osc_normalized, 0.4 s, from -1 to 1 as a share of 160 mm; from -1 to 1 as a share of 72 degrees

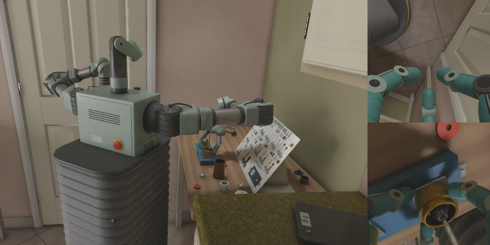R 386 -261 54, -32 11 -94, -89 30 34, 49, tips 0 -29 145, 32 15 146, -31 15 146. L 300 327 186, 0 0 -100, 1 100 0, 23, tips 0 20 147, 17 -10 147, -17 -10 147. Base. Camera -746 -648 605, 85 41 -33, 44 -89 4

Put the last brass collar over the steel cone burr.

[0.000, 0.000, 0.000, 0.000, 0.000, 0.000, 0.04, 0.000, -0.048, 0.006, 0.052, 0.035, 0.007, -0.052, 0.030, 0.007, 0.000, 0.000, 0.000, 0.000, 0.000, 0.000, 0.67, 0.000, 0.000, 0.000, 0.000, 0.000, 0.000, 0.000, 0.000, 0.000, 0.000, 0.000, 0.000]
